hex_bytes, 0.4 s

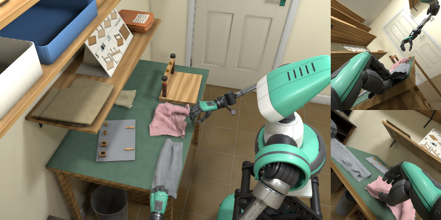R 171 1192 1222, -55 81 -17, -78 -58 -24, 30, tips 15 24 124, 21 69 125, 4 69 125, -13 69 122, -28 71 109. L 7 1258 823, 13 51 85, -9 86 -50, 0, tips 16 -30 124, 21 -45 124, 4 -46 125, -13 -47 122, -27 -49 109. Base. Camera 1286, 0 67 74, 100 0 0

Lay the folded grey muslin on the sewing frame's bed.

800800800800800800AF98008008008008008008008008008008008008008008007FD7E47F3800800800FFF80F7BC7E47FB81D7EA8088117F7800800800800800800800800800
